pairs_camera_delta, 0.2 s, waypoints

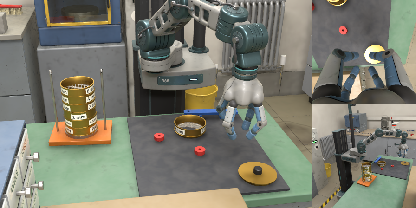R 230 70 1111, 0 89 45, 75 30 -59, 46, tips 0 -33 158, 33 0 158, 0 33 158, -32 0 157. Base. Camera 707, 0 -89 -45

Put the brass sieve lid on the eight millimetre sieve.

position x=+41 y=+32 z=-5 rotation rx=-0.5 ry=+0.1 rz=-0.1 grip=+1 thumb thumb_x=+0 thumb_y=+0 thumb_z=+0 index index_x=+0 index_y=+0 index_z=+0 middle middle_x=+0 middle_y=+0 middle_z=+0 ring ring_x=-1 ring_y=+0 ring_z=+0 | base forward=+0 left=+0 turn_left=+0.0
